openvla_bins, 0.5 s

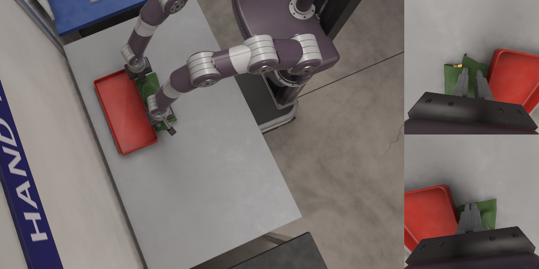R -248 -237 1530, 1 22 97, 92 -38 8, 2. L -164 -51 1486, -5 24 97, -92 36 -13, 19. Base. Camera 1462, -1 -22 -98

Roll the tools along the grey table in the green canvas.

128 128 128 128 128 128 13 128 129 135 128 128 128 51 128 128 128
